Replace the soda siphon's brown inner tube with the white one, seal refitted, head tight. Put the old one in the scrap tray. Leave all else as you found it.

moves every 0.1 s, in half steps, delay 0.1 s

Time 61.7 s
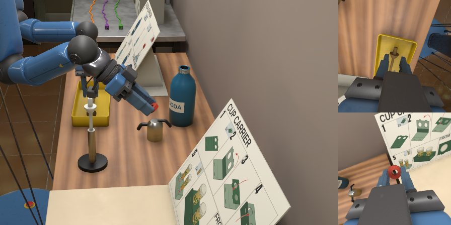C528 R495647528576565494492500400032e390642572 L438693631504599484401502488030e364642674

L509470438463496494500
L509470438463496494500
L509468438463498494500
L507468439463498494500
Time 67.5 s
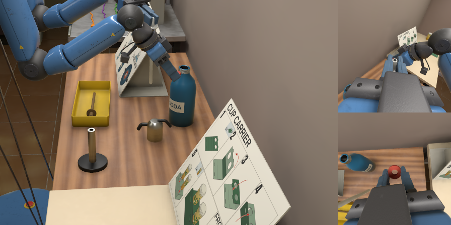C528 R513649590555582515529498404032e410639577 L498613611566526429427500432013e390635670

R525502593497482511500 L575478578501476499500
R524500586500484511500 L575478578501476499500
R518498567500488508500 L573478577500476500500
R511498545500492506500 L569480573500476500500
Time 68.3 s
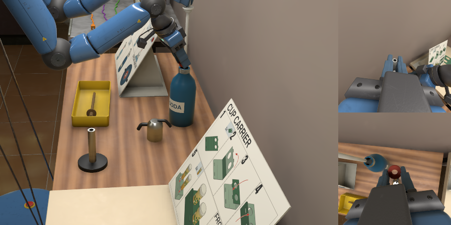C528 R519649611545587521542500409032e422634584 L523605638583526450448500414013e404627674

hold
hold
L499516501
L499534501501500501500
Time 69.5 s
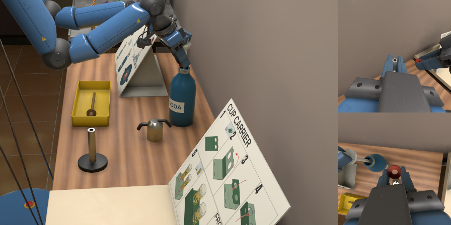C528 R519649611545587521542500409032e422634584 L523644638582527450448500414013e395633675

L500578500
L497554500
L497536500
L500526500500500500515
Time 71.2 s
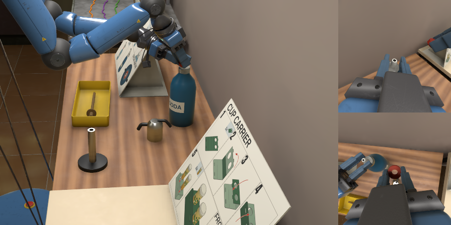C528 R519649611545587521542500409032e422634584 L523660638583527450448500414028e396633675

R503504537496500507500 L470498518500500500540
R504504564493500516500 L453510529499500499540
R504506583491500520500 L443526534496500496540
R505512593490500521500 L453552527494500491540
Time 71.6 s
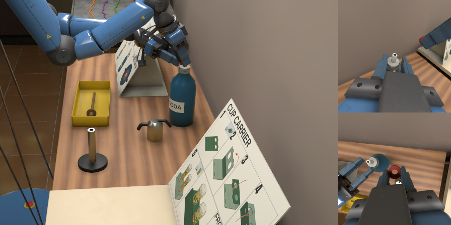C528 R520650621538591517542500409032e430629591 L515661642583526450448500414051e386637677

R505516591490500521500 L470568518494500489535
R504516566493500516500 L483562511494498491500
R503516540496500510500 L490542507496498493500
R500510517 L494518503
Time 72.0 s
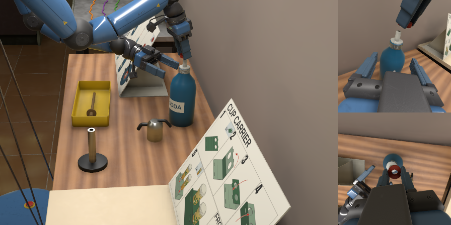C528 R521654638525596511542499409032e437622600 L509674646585518450449500414093e384638678

hold
L499498499
hold
R500502500
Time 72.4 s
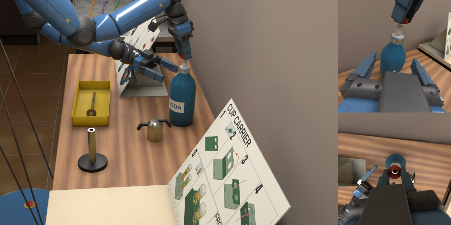C528 R520655639524596511542500409032e437622600 L508675646585517450449500414093e384638678

R500508500
R500514497
R500518497
R499520499
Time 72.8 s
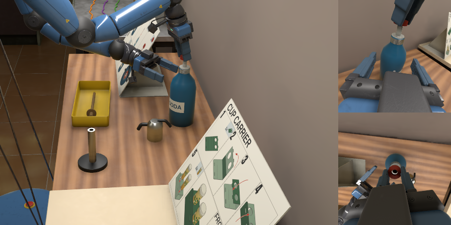C528 R521657639524597510542499409032e437622600 L509676647585517450449500414093e384638678

R497530500
R497546500
R499550499
R496544499
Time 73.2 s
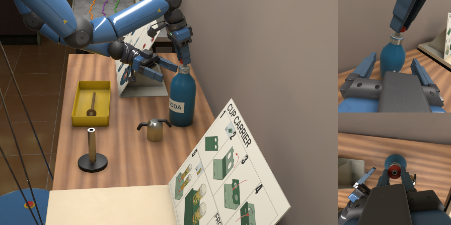C528 R521661639525596511542499409032e436623599 L508675646585517450449500414093e384638678

R496530499
R496524499
hold
R496524499499500504500
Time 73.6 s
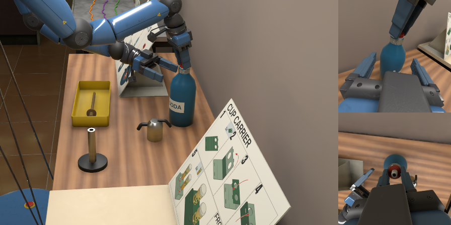C528 R521663639525596511542500409032e436623599 L508675646585517450449500414093e384638678

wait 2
R496528499
R496532499
hold
R496530499
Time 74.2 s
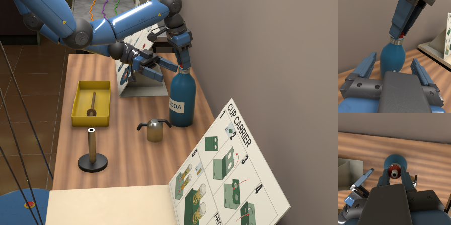C528 R521663639525596511542500409032e436623599 L508675646585517450449500414093e384638678

R496516499
R499502499
R500494500
R500490500
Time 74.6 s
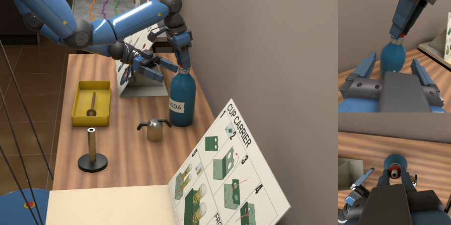C528 R521663639524597511542500409032e436623600 L509676647585517450449500414093e384638678

R497496500
R499506499500500500518
R499508499500500500500
hold
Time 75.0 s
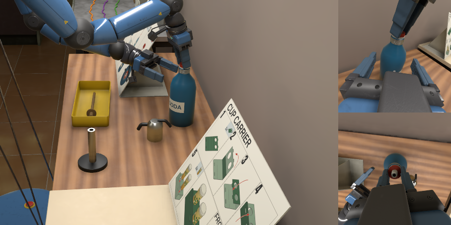C528 R520663639523597510542500409032e436623600 L508675647585517450449500414093e384638678

hold
hold
hold
hold
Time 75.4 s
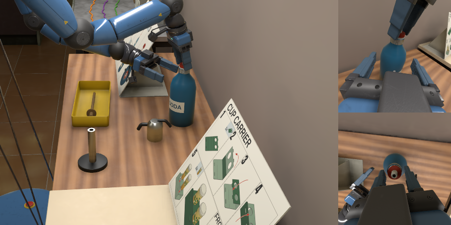C528 R521664639523597510542500409050e436623600 L509675647585517450449500414093e384638678

hold
R500484500
R497468497500500500518
R485460482500502503500
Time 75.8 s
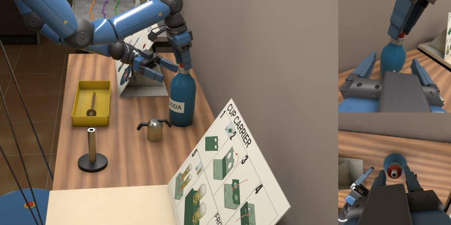C528 R521661639524597510542500409050e436623600 L509675647585517450449500414093e384638678

R471462462499504507500
R455480440499506510500
R447506429499506513500
R452542432497506514500
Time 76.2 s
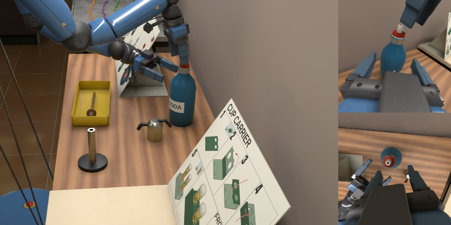C528 R513655629519598509539501408068e432627594 L509675647585517450449500414093e384638678

R464568443497508514500
R472582452497508514500
R475584457497508514500
R475586457496508513500
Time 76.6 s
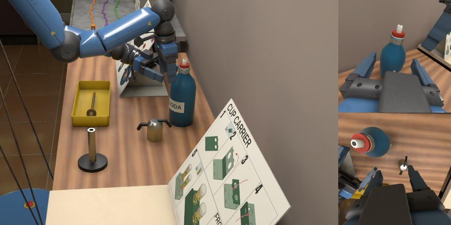C528 R505670617508599507533503406068e426632589 L509675646585517450449500414093e384638678

R475584460497506511500
R473584464496506510500
R475578472494506508500
R479560484494504503500
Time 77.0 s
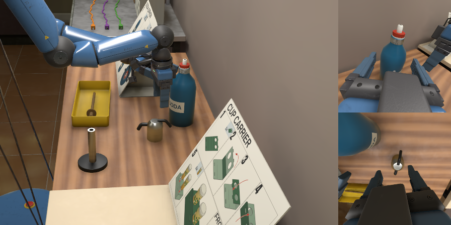C528 R500689609500600503528503404068e422634586 L509675646585517450449500414093e384638678

R486538497493502499500
R491518503
hold
hold
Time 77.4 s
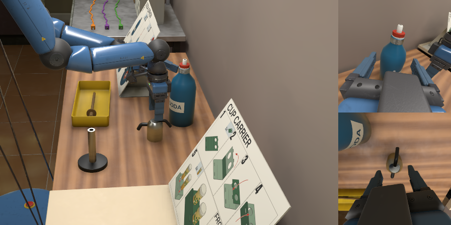C528 R497697608500600500527500404068e420635586 L509675647585517450449500414093e384638678

hold
R500514500 L516504490
R500532500 L533508479
R503548500 L551508469
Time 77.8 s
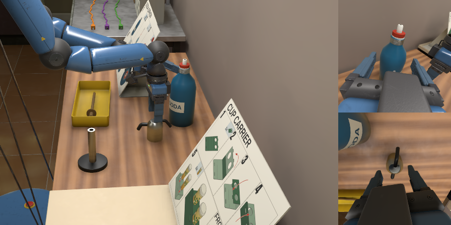C528 R497700608500600500527500404068e420635586 L512676644585517450449500414093e388636677

R503556500 L560508464
R500556500 L551508469
R500550500 L534510480
R500540500501500499500 L516506490
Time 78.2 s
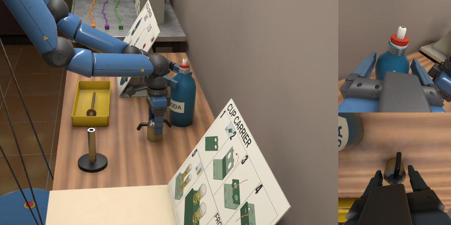C528 R497713608499600500527500404068e423634587 L523678638585517450449500414093e404627674

R497530500
R497518500
hold
hold
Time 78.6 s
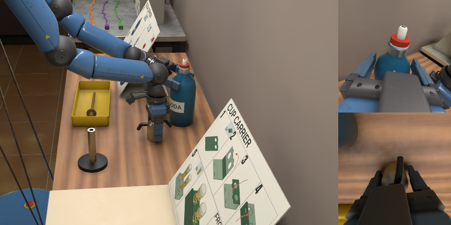C528 R497717608500600500527500404068e424633587 L523678638585517450449500414093e406627674

R500498500500500500478 L500500500500502500485
hold
hold
hold
